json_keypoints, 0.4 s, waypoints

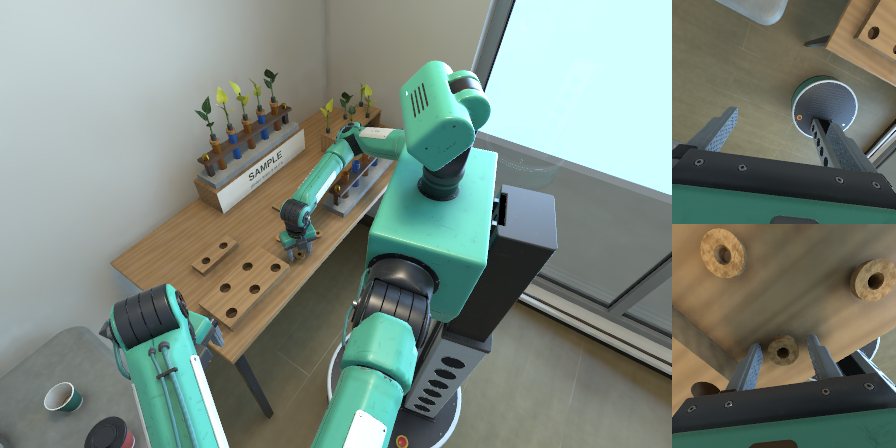R 437 -95 869, 0 0 -100, -69 -73 0, 55. L 365 434 1222, 0 0 -100, 0 -100 0, 110. Base. Camera 66 548 1852, 23 -62 -75, -94 -35 0
{"right": {"points": [436.8, -94.8, 988.9, 463.1, -67.7, 869.0, 411.4, -122.3, 868.8]}, "left": {"points": [365.0, 433.9, 1341.5, 364.8, 368.7, 1221.6, 364.8, 498.7, 1221.4]}, "base": [0.0, 0.0, 0.000]}

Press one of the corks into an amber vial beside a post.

{"right": {"points": [436.4, -95.2, 983.4, 444.3, -87.4, 863.4, 430.4, -102.1, 863.3]}, "left": {"points": [365.0, 433.8, 1341.5, 364.8, 368.7, 1221.5, 364.8, 498.7, 1221.4]}, "base": [-0.1, 0.2, 0.000]}
